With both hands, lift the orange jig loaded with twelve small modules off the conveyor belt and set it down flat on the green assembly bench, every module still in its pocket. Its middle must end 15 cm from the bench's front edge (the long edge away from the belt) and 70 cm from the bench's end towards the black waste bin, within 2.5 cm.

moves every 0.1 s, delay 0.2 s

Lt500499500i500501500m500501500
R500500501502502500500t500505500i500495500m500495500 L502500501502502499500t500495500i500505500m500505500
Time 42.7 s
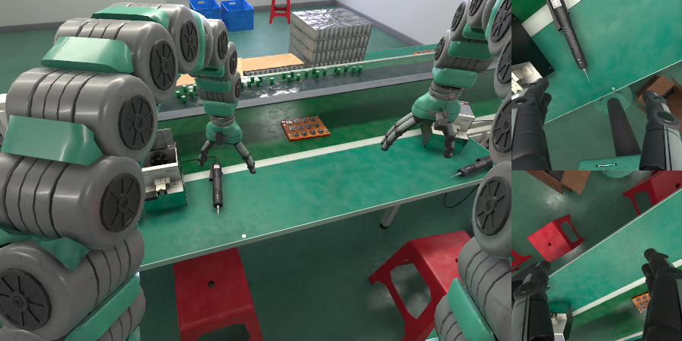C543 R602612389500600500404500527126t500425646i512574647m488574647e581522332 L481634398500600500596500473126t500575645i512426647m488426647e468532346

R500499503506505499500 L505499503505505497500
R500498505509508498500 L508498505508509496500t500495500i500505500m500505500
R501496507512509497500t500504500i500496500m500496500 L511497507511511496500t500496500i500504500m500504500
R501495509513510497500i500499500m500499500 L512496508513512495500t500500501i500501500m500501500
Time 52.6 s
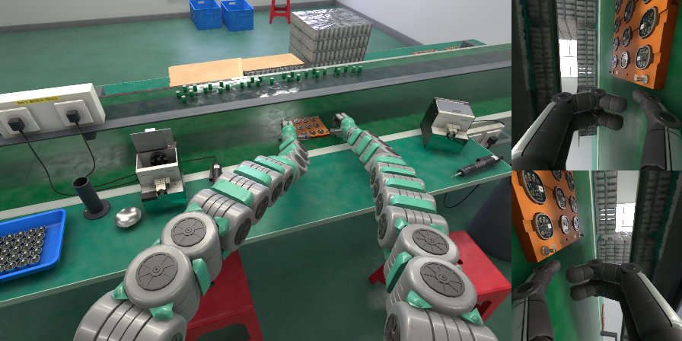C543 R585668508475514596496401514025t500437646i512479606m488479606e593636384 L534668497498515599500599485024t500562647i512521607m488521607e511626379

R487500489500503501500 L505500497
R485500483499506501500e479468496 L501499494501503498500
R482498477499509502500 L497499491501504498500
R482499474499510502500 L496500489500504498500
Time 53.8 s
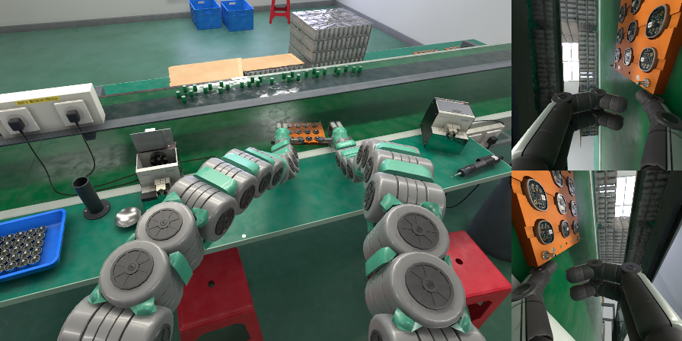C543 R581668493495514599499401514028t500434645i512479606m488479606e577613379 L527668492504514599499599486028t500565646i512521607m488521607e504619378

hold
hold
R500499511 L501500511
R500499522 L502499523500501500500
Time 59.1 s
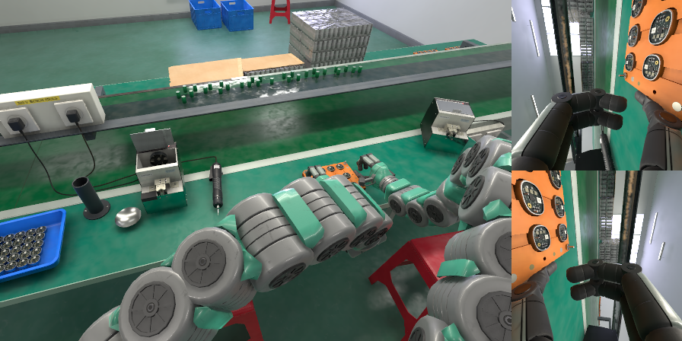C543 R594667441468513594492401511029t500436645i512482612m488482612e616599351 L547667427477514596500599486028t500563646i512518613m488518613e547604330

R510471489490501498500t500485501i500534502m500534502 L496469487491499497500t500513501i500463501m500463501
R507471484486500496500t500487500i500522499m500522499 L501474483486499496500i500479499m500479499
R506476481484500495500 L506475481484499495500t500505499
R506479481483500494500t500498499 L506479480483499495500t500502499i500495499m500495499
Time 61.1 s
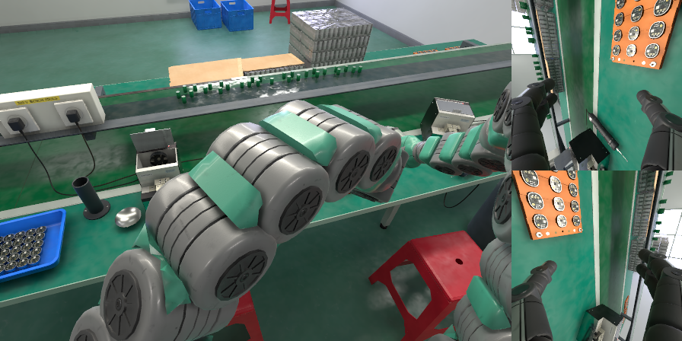C543 R603644425474559577481419555115t500433645i512565646m488565646e603554337 L548644408481559579514581443115t500567645i512435647m488435647e531557322

done
